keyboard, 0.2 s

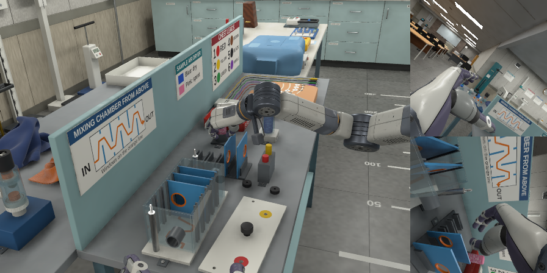R 31 513 1036, -4 77 64, -100 -8 4, 21, tips 16 29 125, 24 64 126, 6 65 125, -10 40 66, -22 39 59. L -31 307 296, -25 3 97, 92 31 23, 96, tips 15 12 123, 21 -106 124, 4 -106 125, -13 -107 122, -28 -104 102. Base. Camera 674, -2 45 89, 100 4 0

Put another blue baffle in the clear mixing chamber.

R> d10 w20 e8 x1
